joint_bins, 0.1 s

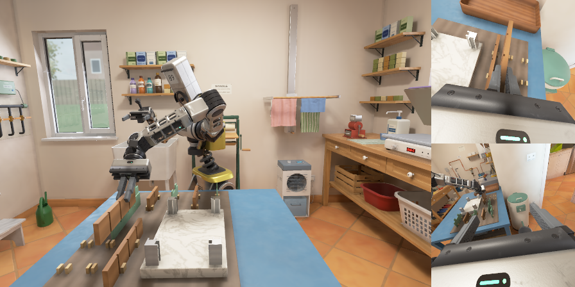R joints -4 66 42 143 -67 51 -5, 327 -182 322, 56 81 -17, 82 -57 0, 110. L joints -40 127 19 98 -122 65 107, 518 525 144, 41 67 -62, 86 -51 1, 11. Torso joints 378. Base. Camera 611 1202 403, -50 -85 -17, -86 51 -2

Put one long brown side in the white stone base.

128 128 128 128 128 128 128 255 149 114 115 143 120 136 125 0 128 128 128 128
